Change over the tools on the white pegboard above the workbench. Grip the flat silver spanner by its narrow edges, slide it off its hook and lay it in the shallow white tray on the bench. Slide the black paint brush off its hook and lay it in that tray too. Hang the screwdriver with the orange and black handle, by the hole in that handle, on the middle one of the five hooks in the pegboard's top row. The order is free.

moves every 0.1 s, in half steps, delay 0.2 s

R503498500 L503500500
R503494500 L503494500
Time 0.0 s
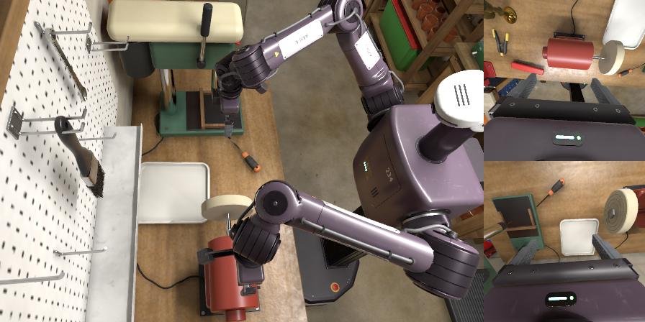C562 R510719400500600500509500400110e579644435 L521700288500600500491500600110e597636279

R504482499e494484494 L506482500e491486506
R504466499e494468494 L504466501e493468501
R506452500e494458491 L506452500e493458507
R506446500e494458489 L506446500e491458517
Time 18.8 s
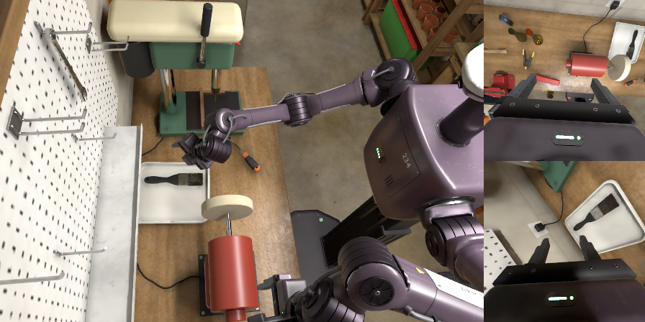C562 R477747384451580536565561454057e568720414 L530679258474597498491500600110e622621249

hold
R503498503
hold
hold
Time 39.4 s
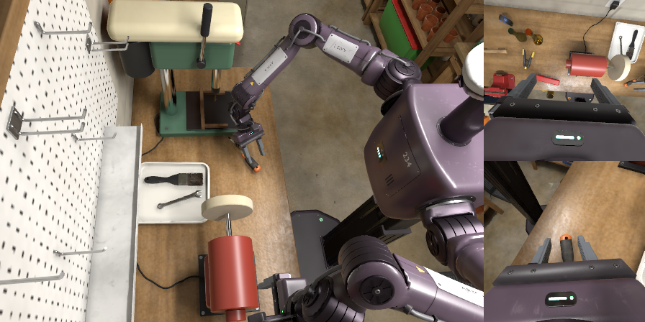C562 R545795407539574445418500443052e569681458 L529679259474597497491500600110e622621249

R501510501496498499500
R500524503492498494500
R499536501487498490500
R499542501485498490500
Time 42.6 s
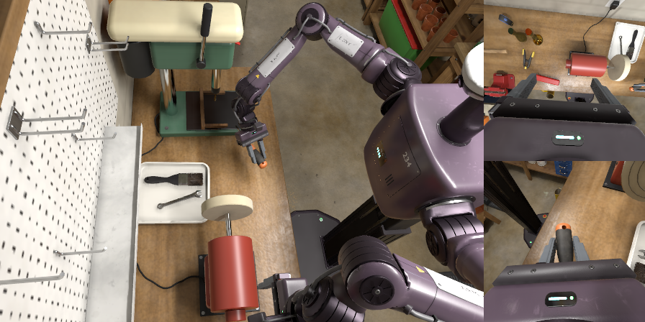C562 R546778398532574441413498451033e577673467 L530679259474597498491500600110e622621249

R495400466510520513500e548488532
R492400466510520513500
R489400463507520513500
R488402462507522513500
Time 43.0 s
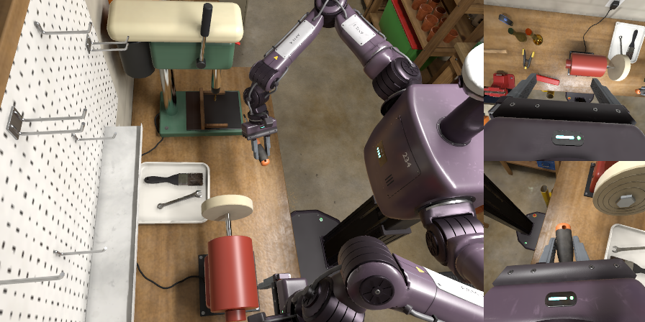C562 R544753389513581443406492467033e588669475 L530679259474597497491500600110e622621249

R484402463505522514500
R481400463503522514500
R481400463501524513500e499468493
R478400463501524513500
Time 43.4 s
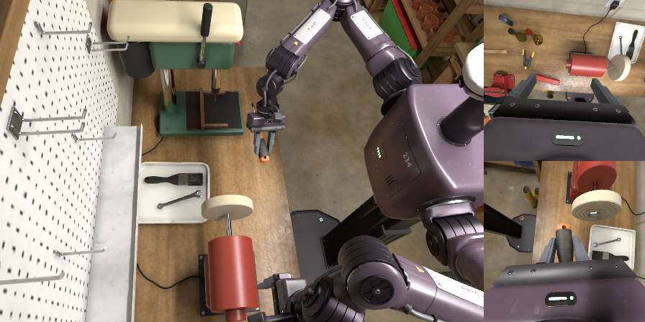C562 R539731381494584445403483483033e592664476 L529679259474597497491500600110e621621249

R475400463500524514500
R472402463500524514500
R469402463497524514500
R467402463496524516500e481454471
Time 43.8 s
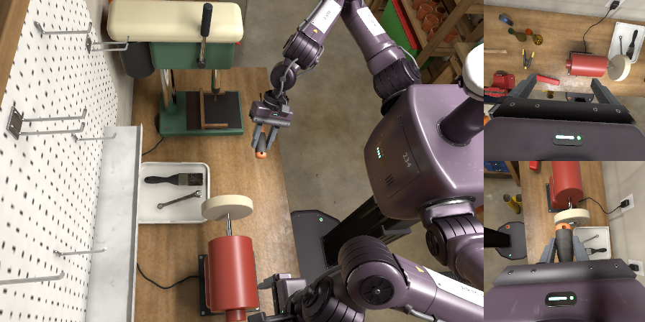C562 R534712374478583448403474499033e590656473 L530679259474597497491500600110e622622249

R464402463494522514500e482448467
R462402464494522514500
R459404464493524515500
R457404464490524515500
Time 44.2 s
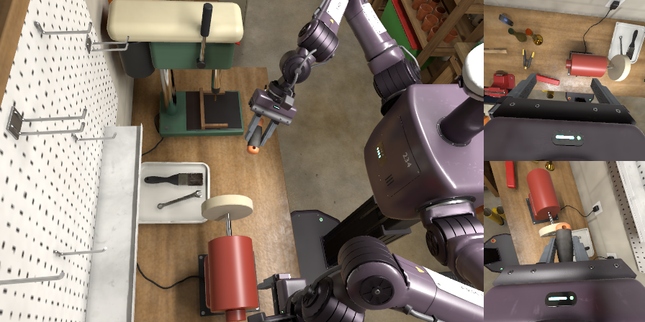C562 R526691365461577450408465517033e586646467 L530679259474597497491500600110e622621249

R455404465490522515500
R454406467490520515500
R452406465487520515500e486458452
R451406467487520515500e489458449
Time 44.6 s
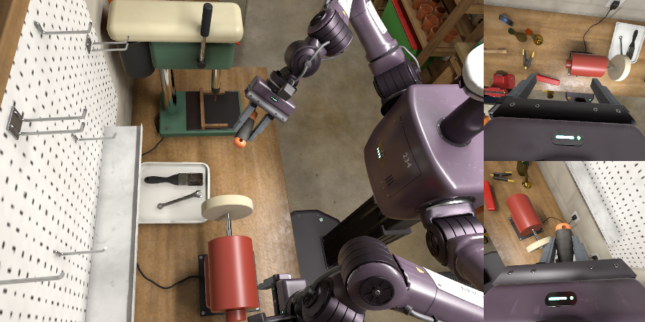C562 R514668356443567453418456537033e582637457 L529679259474597497491500600110e622621249

R449406468487520515500e488462448
R450408465484520515500e487468446
R447408465484518515500e488472445
R447408468484516515500e489476443
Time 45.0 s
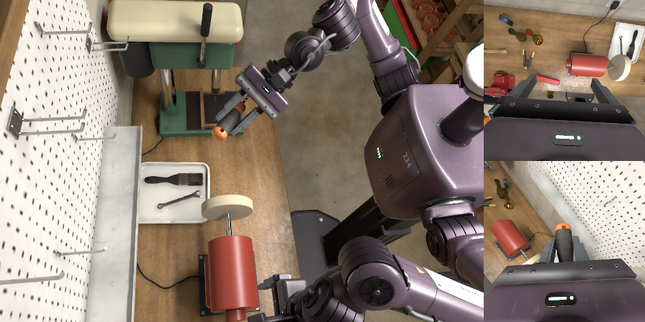C562 R503650349431557456428453552033e580628446 L530679258474597497491500600110e622621249

R445408470481516515500e489478443
R445408470480516517500
R445410470480516517500
R447410468480514517500
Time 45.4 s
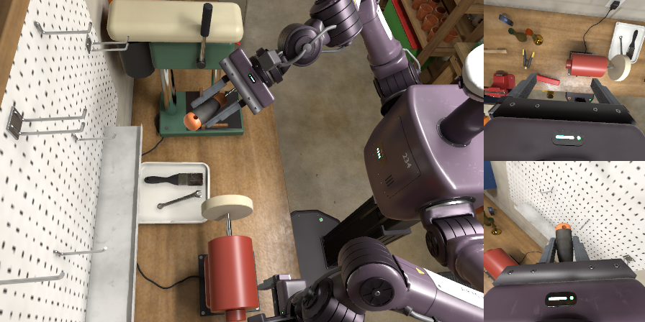C562 R490630342420543459441454566033e578623434 L529679258474597498491500600110e622621249

R445410470481514515500
R444414468481512515500
R447426468483508514500
R449440468487506510500
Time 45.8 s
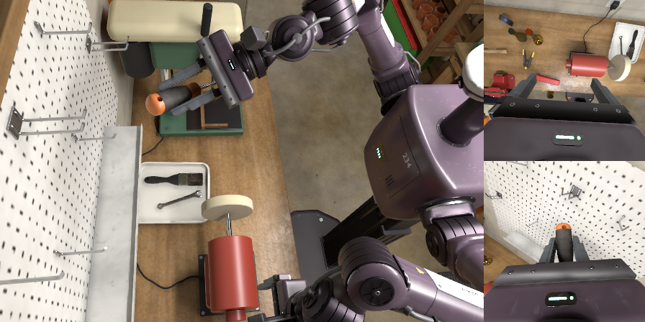C562 R477611334412528462453458578033e576620418 L530679258474597498491500600110e622621249

R454456473491504506500
R459470473
R466482477
R476486481e510530393
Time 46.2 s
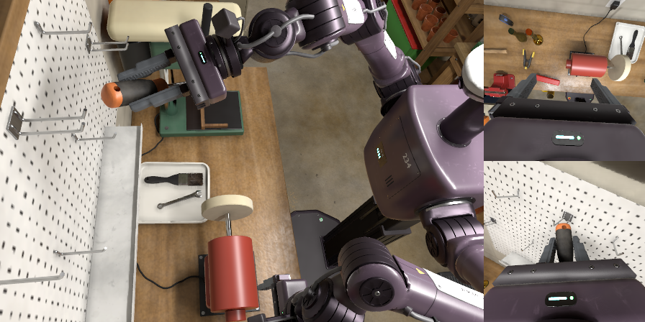C562 R466601326410522463457462582033e576622398 L529679258474597498491500600110e622621249

R492490491e509526427
Re502514470
hold
hold
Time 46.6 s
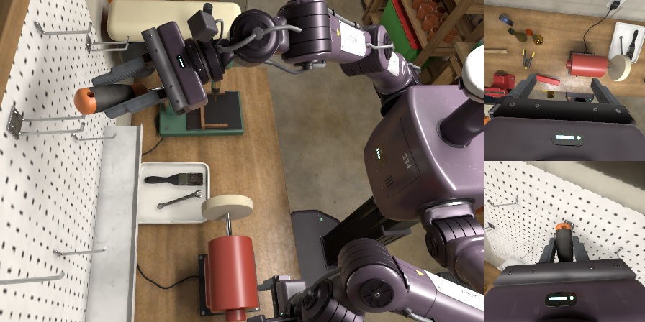C562 R462598322410522463457462582033e578625384 L529679258475597498491500600110e622621249

hold
hold
R503510506
R503514506499500501500
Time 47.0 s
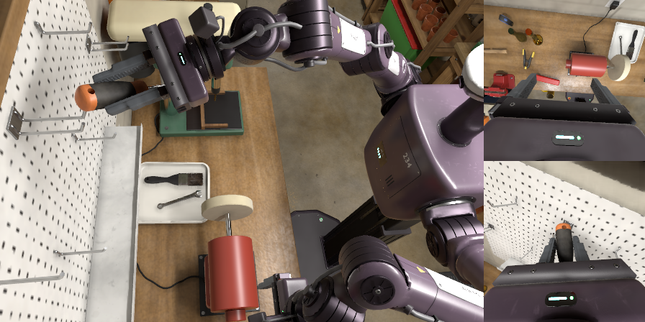C562 R462598323410521463457462582033e578625384 L529679259474597497491500600110e622621249

R504514510
R504510513
R503508509
R501508504
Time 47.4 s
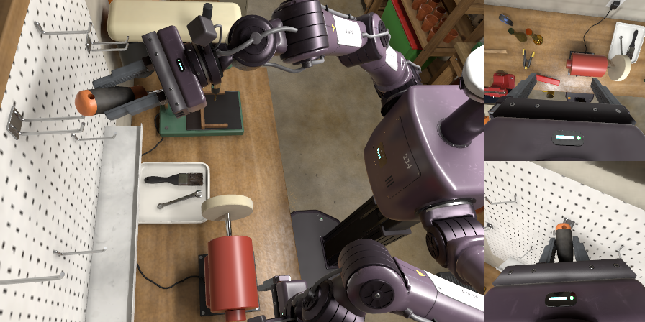C562 R461601324409521463458462582033e576624391 L529679258474597498491500600110e622621249

R501510501
R503510503
R501510504
R501510507
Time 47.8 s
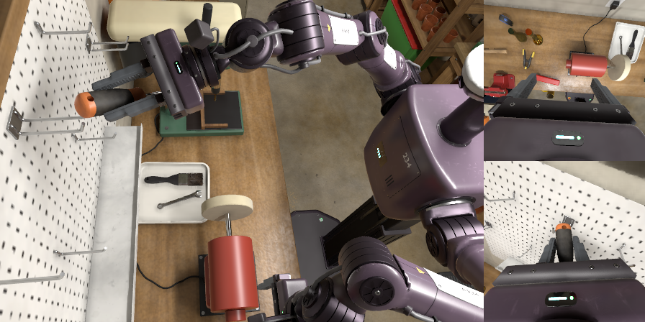C562 R460603324409521463458462582033e575624392 L530679258474597498491500600110e622621249

R500510508
R501510507
R501512504
R499512504
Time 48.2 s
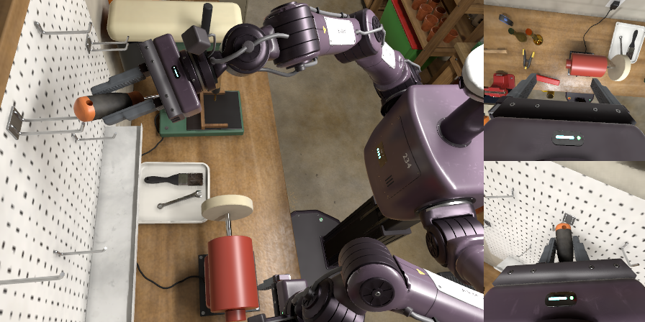C562 R459605324409520463458462582033e574625394 L530679258474597498491500600110e622621249

R501512504500502500500
R503508506497504503500
R504506504497506503500
R504506504497508503500
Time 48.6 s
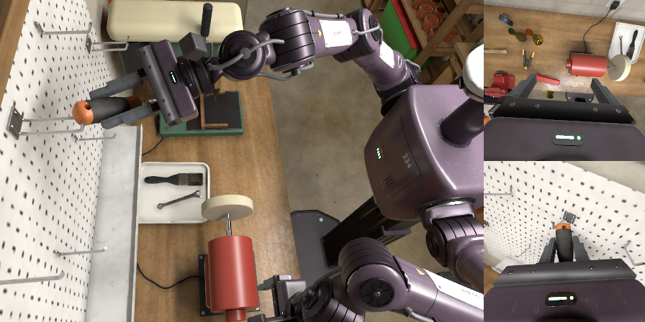C562 R458607323409519464460462583033e573625396 L529679258474597498491500600110e622621249

R504506504496510504500
R504506504496508504500
R504506504494508503500
R504506504494508503500
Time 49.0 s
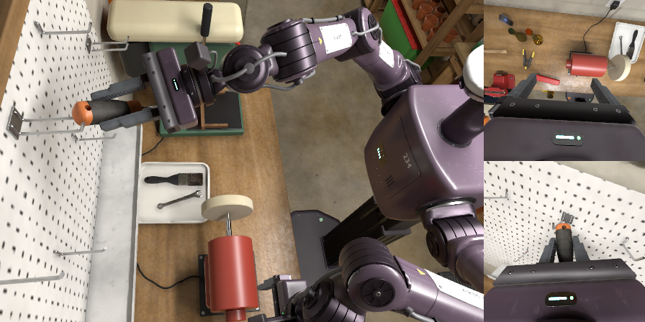C562 R458607323406513469466464587033e573626396 L530679258474597498491500600110e622621249

R503506506494508503500
R503506506493508504500
R503506506494508503500
R503506506497508503500
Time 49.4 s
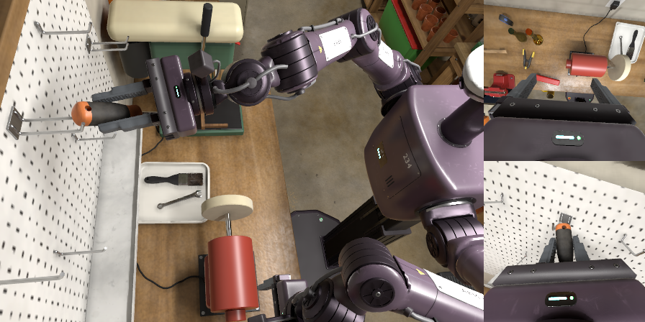C562 R458608322403507475474468591033e572626395 L530679258474597498491500600110e622621249

hold
R504504507499502499500
hold
hold
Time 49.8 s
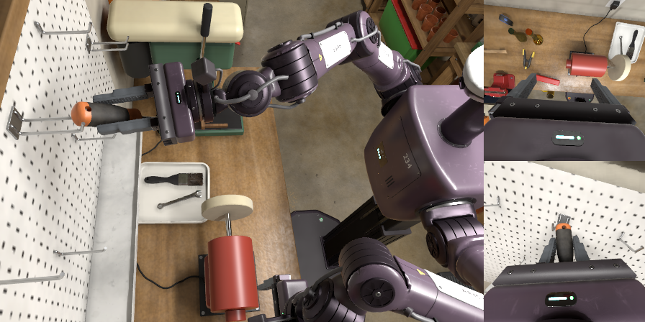C562 R458608322403506478477470592033e572627394 L530679258474597498491500600110e622621249

R504504507501500499522
hold
hold
hold
hold
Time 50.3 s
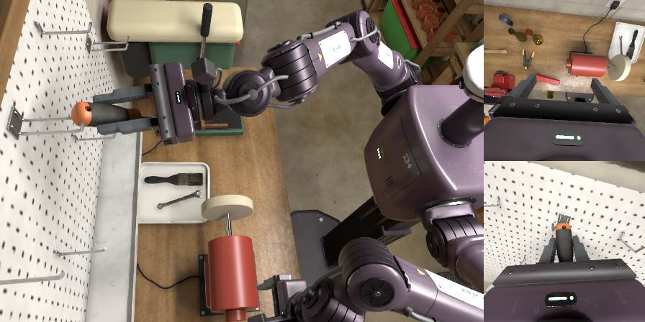C562 R458608322403506478477469592038e572627395 L530679258474597498491500600110e622621249

hold
R514494503
R528486503
R544478508
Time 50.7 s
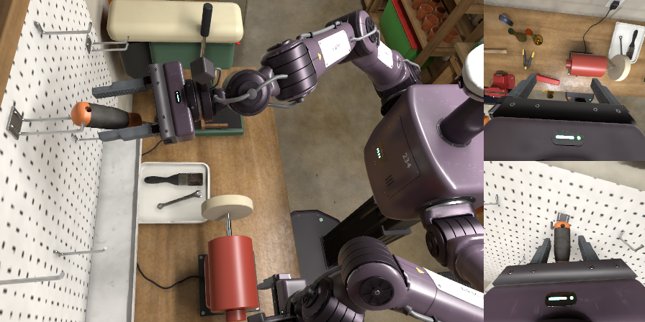C562 R459608323403506478477469592055e572626395 L529679258474597498491500600110e622621249

R558472511
R573472515
R586476519
R592482522
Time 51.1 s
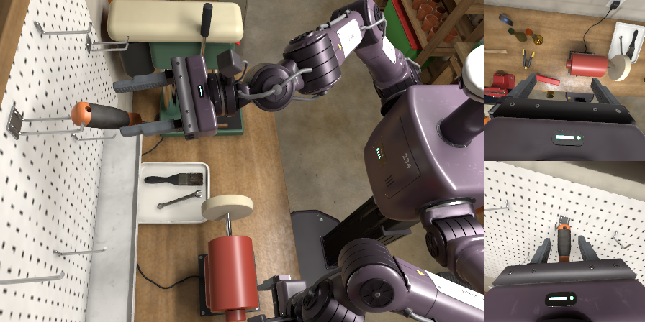C562 R470603324403506477477469592055e576621401 L530679258474597498491500600110e622621249

R589486520
R575488517
R554492512
R531496509
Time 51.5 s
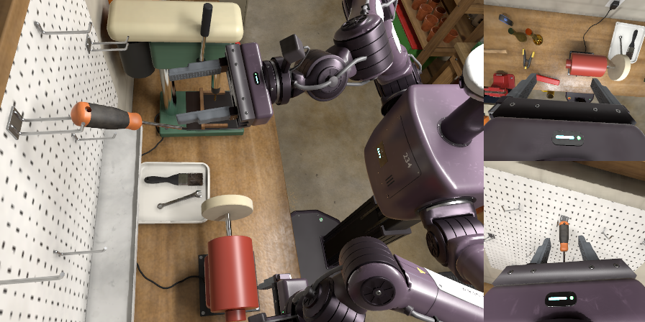C562 R489600327403506477477469592055e581615411 L530679259474597498491500600110e622621249

hold
hold
hold
hold
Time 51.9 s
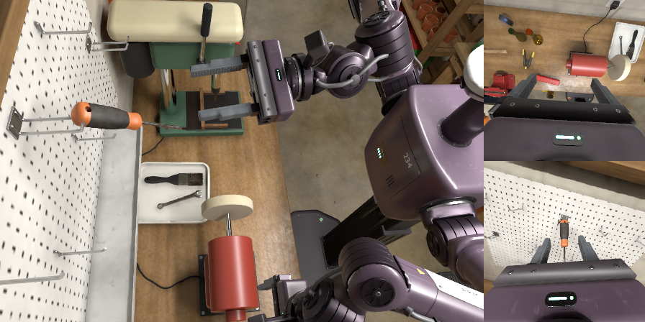C562 R492600328403507478477469592055e582614412 L529679258475597498491500600110e621621249

hold
hold
R507498507
R507498507
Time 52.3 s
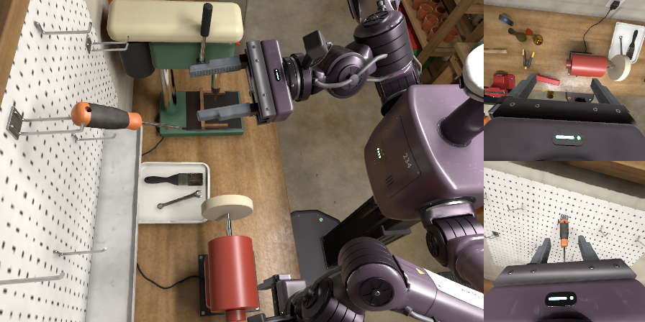C562 R492600328403507478477469592055e583614412 L530679258474597498491500600110e622621249

hold
hold
hold
hold
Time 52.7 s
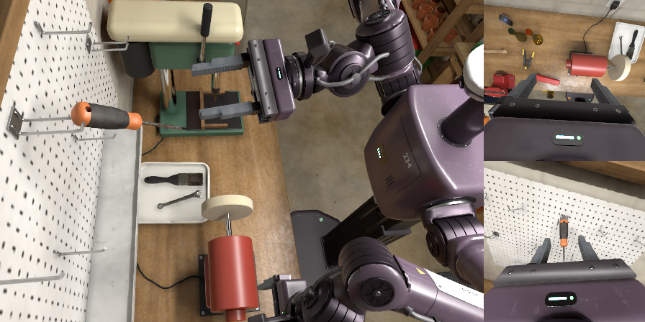C562 R493599329403507478477469592055e583614413 L530679258474597498491500600110e622621249

hold
hold
hold
hold
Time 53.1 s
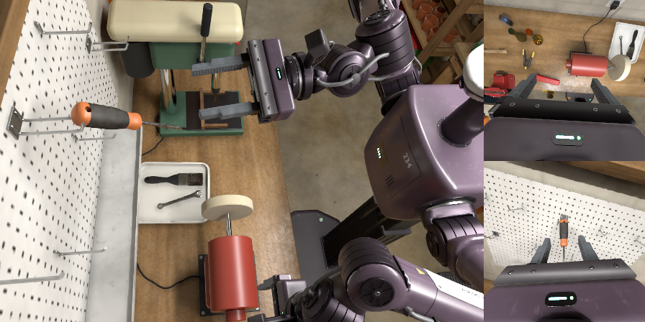C562 R493599329403507478477469592055e583614413 L530679258474597498491500600110e622621249

hold
hold
hold
hold
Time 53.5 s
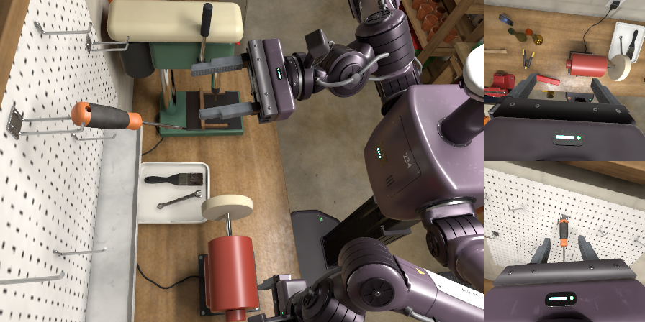C562 R493599329403507478477469592055e583614413 L530679258474597498491500600110e622621249

done
